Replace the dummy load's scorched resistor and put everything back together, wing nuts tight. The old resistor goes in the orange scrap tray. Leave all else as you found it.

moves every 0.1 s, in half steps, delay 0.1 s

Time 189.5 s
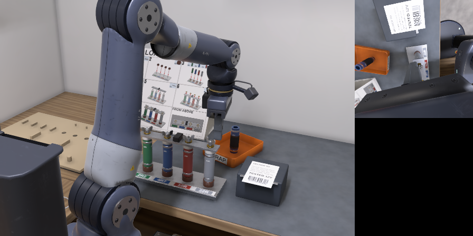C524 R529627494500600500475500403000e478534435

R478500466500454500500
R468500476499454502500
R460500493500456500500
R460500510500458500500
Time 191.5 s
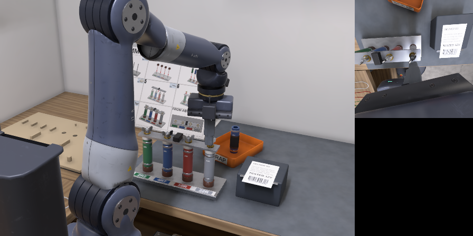C524 R521628489500600500599500486000e473533429

R492500538500456503500
R508500540502456501500
R525500533500456500500
R535500521500456500500
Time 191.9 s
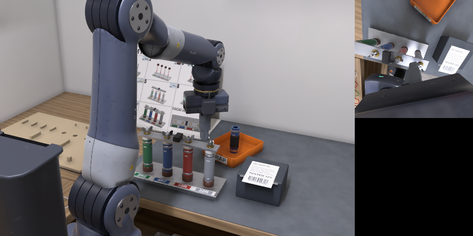C524 R520628496500600500598500519000e474534433

R542498504502456501500
R541500485501456498500
R530500470501456498500
R516500462500456500500
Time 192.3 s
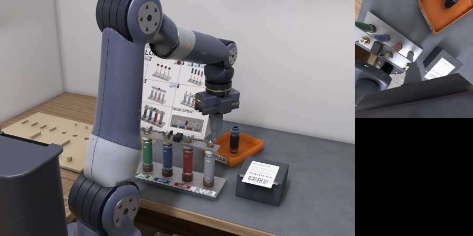C524 R528628496500600500587500550000e478535436

R498500459500456500500
R480500463500456500500
R467500473498456499500
R460498488498456499500
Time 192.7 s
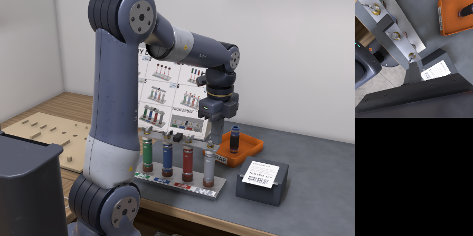C524 R526628489499600500565500576000e476533432

R460498508500456500500
R466500522500456500500
R481500536499456502500
R498500540499456502500
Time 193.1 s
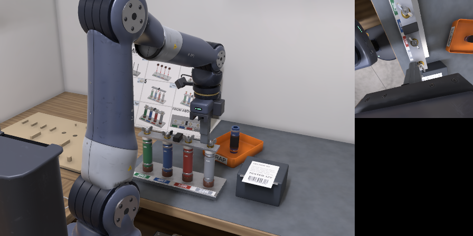C524 R519628491500600500537500593000e472533429

R516500539502456501500
R530498530503456500500
R539500511502456501500
R541500495500458500500
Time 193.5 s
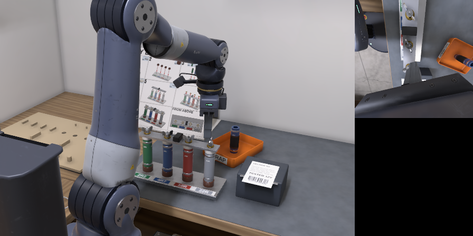C524 R523628498500600500504500600000e476534435

R535500479501456498500
R523500465501460498500
R506498458500474500500
R491500458
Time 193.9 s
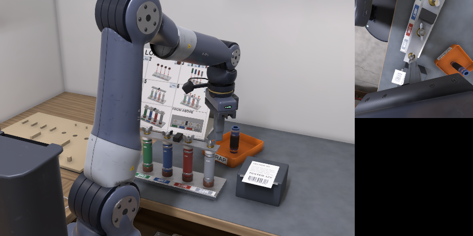C524 R529628493500600500474500597000e478534435

R474500468
R465498479500500500518
R475486497
R490476510
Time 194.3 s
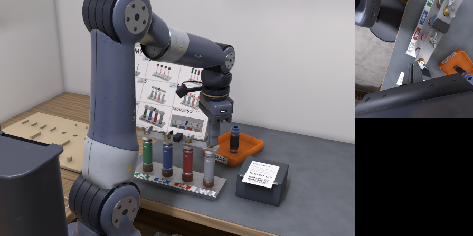C524 R524628487500600500472500596008e474533430

R501478526
R503488530
R503496520
hold
